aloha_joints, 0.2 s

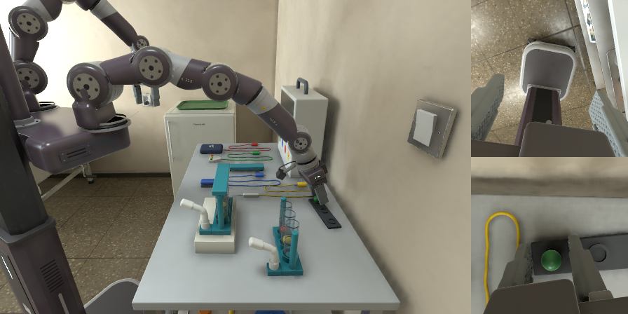R joints 56 76 16 42 8 23 -15, 419 -698 30, 27 -30 -92, -74 -68 0, 41. L joints -22 17 18 101 0 44 22, 411 47 268, 0 0 -100, 0 -100 0, 94. Torso joints 826. Base. Camera -334 -841 482, 78 48 -40, 52 -86 -1
[-0.382, 0.288, 0.316, 1.769, 0.001, 0.769, 0.381, 1.00, 0.977, 1.323, 0.281, 0.728, 0.144, 0.401, -0.269, 0.43, 0.826, 0.000, 0.000, 0.000]

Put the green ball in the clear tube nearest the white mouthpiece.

[-0.382, 0.289, 0.316, 1.768, 0.001, 0.770, 0.382, 1.00, 0.978, 1.325, 0.280, 0.727, 0.144, 0.403, -0.270, 0.19, 0.826, 0.000, 0.000, 0.000]
